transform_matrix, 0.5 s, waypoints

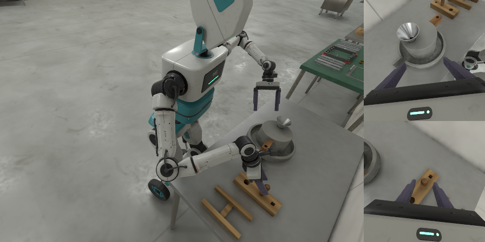R 561 -174 861, 56 18 -81, 32 -95 0, 60. L 409 309 903, 40 -47 -79, -76 -65 0, 128. Base. Camera 435 -739 1599, -36 62 -69, 82 57 8
right matrix: 0.767 0.318 0.557 0.561 0.259 -0.948 0.185 -0.174 0.587 0.003 -0.810 0.861; gripper: 0.060
left matrix: 0.510 -0.764 0.395 0.409 -0.602 -0.645 -0.470 0.309 0.614 0.001 -0.789 0.903; gripper: 0.128
base: 0.000 0.000 0.000

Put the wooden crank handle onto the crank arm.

right matrix: 0.766 0.318 0.558 0.583 0.259 -0.948 0.184 -0.166 0.588 0.003 -0.809 0.817
left matrix: 0.510 -0.764 0.396 0.409 -0.602 -0.645 -0.470 0.309 0.614 0.001 -0.789 0.903
